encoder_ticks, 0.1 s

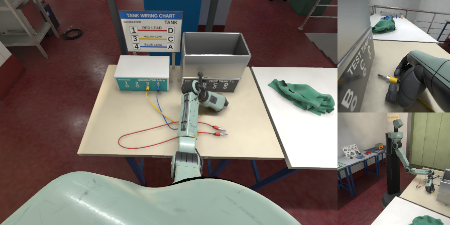R joints -32 28 76 -43 -88 111, 715 217 -2, 47 14 -87, 28 -96 -1, 12, tips 22 34 128, 23 79 130, 8 52 90, -13 48 80. Torso joints 592. Base. Head 39 55. Camera 86 46 741, 45 37 -81, 63 -78 0
1685,2362,2918,1560,1049,3308,12,22,34,128,23,79,130,8,52,90,-13,48,80,592,0,0,2048,2492,2669

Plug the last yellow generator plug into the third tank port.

1685,2361,2914,1560,1052,3311,13,22,34,129,23,78,130,8,52,90,-13,48,79,591,0,0,2048,2492,2669
